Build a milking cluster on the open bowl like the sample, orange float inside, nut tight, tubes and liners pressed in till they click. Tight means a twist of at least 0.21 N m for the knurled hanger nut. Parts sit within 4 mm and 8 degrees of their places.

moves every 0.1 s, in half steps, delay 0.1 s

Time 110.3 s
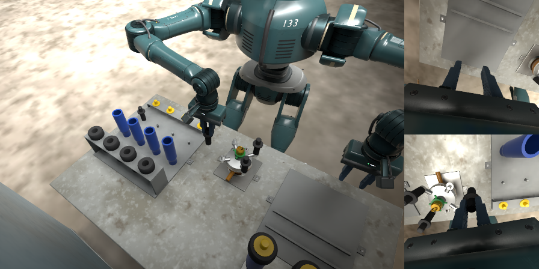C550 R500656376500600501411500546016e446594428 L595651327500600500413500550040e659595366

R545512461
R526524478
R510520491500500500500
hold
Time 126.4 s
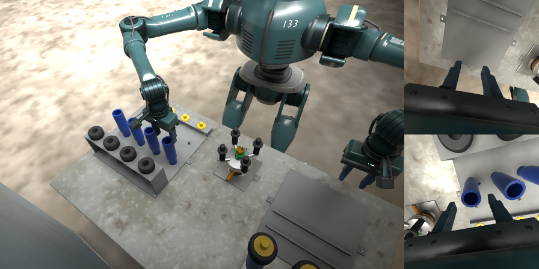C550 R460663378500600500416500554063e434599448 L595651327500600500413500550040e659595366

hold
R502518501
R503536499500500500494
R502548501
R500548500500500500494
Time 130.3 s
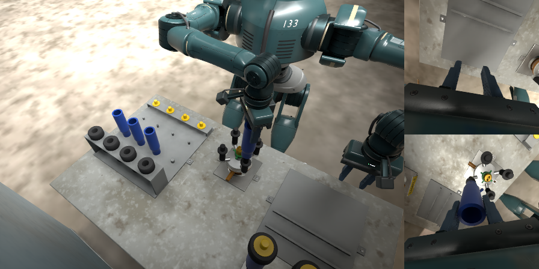C550 R529632355500600501478499598043e476581407 L595651327500600500413500550040e659595366

hold
hold
R498508499
R498518499
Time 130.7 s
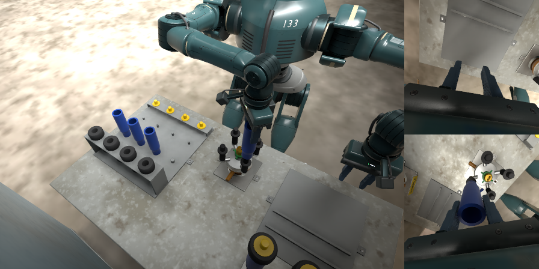C550 R529632355500600500478500598043e475582408 L595651327500600500413500550040e659595366

R498522499499500497500
R498518499
R498516499500500500500
R500516500
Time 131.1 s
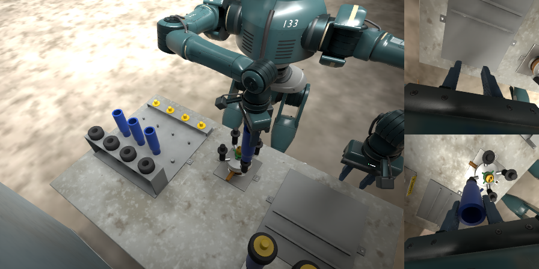C550 R529636355501600499478501598043e474584408 L595651327500600500413500550040e659595366

R502518501
R500518500
R500518500
R500516500
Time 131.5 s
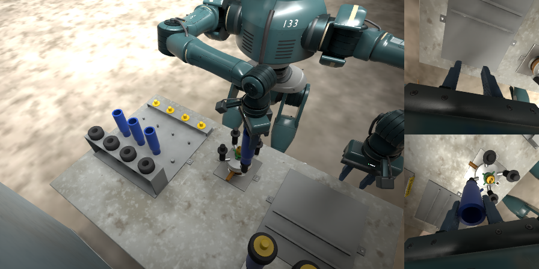C550 R529640355501600500478501598043e474585407 L595651327500600500413500550040e659595366

R500510500
R500504500
hold
hold
R500502500500500500510
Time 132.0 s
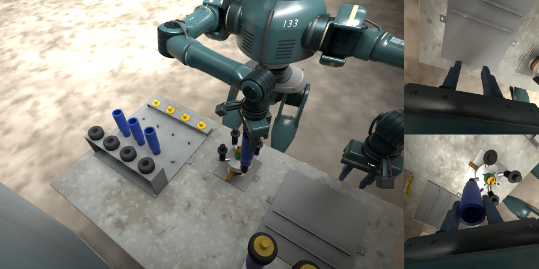C550 R529642355501600500478501598043e474587407 L595651327500600500413500550040e659595366

hold
hold
hold
hold
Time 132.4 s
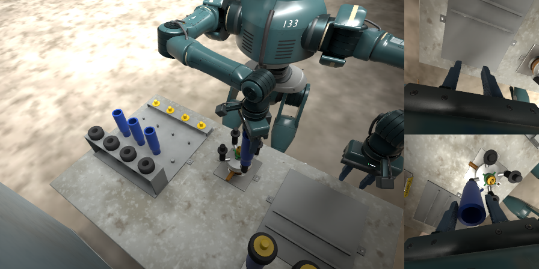C550 R529642355501600500478501598053e474587407 L595651327500600500413500550040e659595366

hold
R500474500
R500446500
R497430501
R492432503
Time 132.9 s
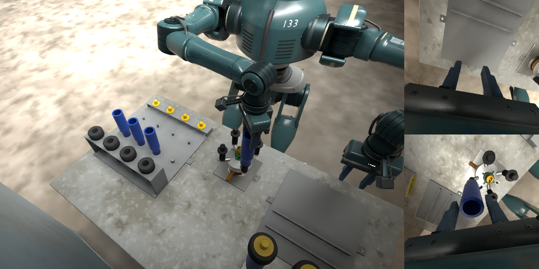C550 R529635355501600500478501598053e474584407 L595651327500600500413500550040e659595366

R472450511
R450474519500500500503
R426504532
R410522539
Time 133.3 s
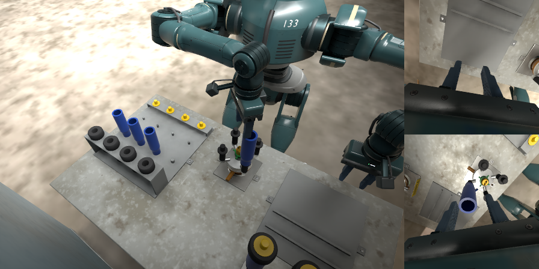C550 R522627358501600499478501598056e470579411 L595651327500600500413500550040e659595366

R403534542
R403536540
R403538540
R403538542502500501503
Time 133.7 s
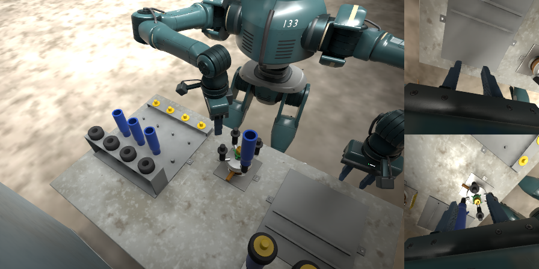C550 R502633366501600499478501598056e454583421 L595651327500600500413500550040e659595366

R403538542e441516570
R403538542
R403538542
R403538540501500503503
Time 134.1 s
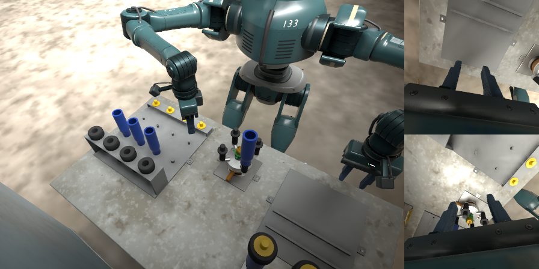C550 R481641374501600499478501598059e441587436 L595651327500600500413500550040e659595366

R403538540
R403538542
R405536543
R408538540
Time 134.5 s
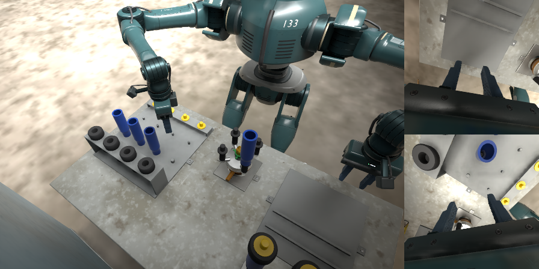C550 R461649382500600500478500598062e433593450 L595651327500600500413500550040e659595366

R416540535
R428544531502500501503
R449546521
R469544514e497508518
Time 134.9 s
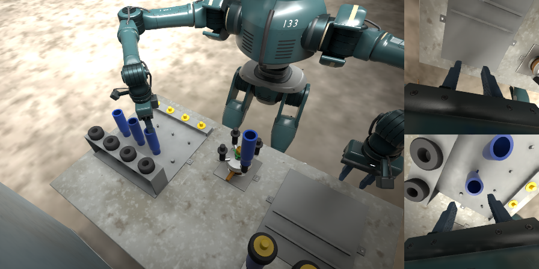C550 R445658389500600500478500598065e429597462 L595651327500600500413500550040e659595366

R485528505
R496510500
hold
hold
hold
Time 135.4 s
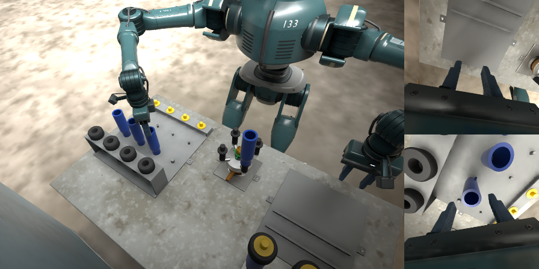C550 R442663390500600500478500598065e429598464 L595651327500600500413500550040e659595366

hold
R500516500500500500497
R500536500498500499492
R501548503
R499548502500500500495
R500544500
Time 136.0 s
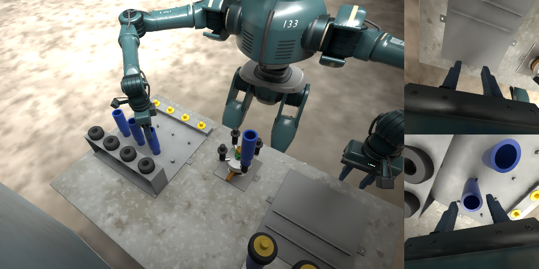C550 R442669390500600500478500598057e429601464 L595651327500600500413500550040e659595366

R500540500
R500526500
hold
hold
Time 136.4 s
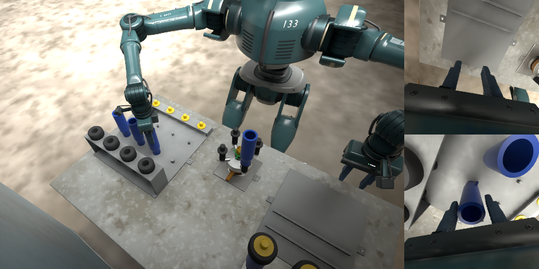C550 R442677390500600500478500598052e429604463 L595651327500600500413500550040e659595366

R500500500500500500485
hold
hold
hold
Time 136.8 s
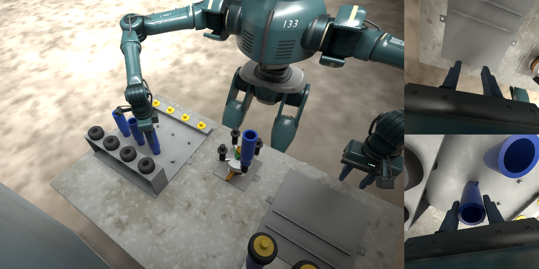C550 R442677390500600500478500598042e429604462 L595651327500600500413500550040e659595366

hold
hold
R502476501
R504450500
R521430495500496500500
